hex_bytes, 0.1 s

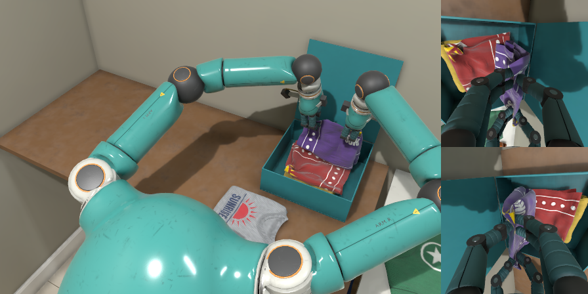R 365 728 856, 8 91 40, -44 39 -81, 0, tips 0 -10 145, 12 5 147, -12 8 146. L 275 730 904, 28 92 28, 45 -38 81, 0, tips 0 11 145, 12 -5 147, -12 -5 146. Base. Camera 897, 0 68 74, 100 0 0

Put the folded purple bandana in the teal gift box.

80982581D7EC80B7FEFFF8008008008008008008008008008087ED81D800800800FFF800800800800800800800800800800800800
